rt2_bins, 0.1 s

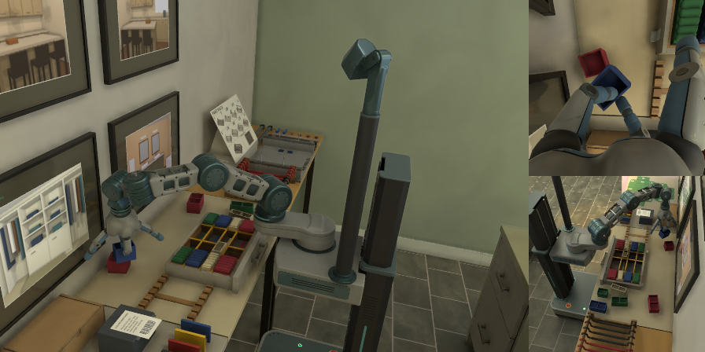R 627 295 917, 10 -19 -98, -69 70 -21, 2, tips 0 -11 157, 115 0 145, 0 10 157, -115 0 145. Base. Camera -83 1344 1749, 22 -88 -41, -96 -28 7

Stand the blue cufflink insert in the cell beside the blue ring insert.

0 123 121 128 128 128 113 255 128 128 128 128 128 128 128 128 128 128 128 128 128 128 128
